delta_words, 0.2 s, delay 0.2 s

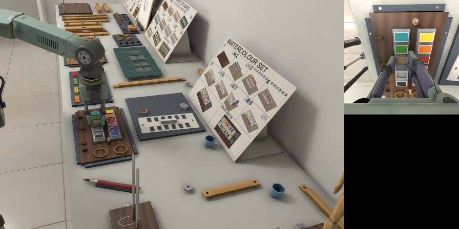R -224 625 829, -1 100 0, 95 1 31, 29. Base. Camera 667, 4 58 81, 100 -7 0

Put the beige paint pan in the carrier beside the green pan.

R down 1 tipright 1 close 5 B500500500
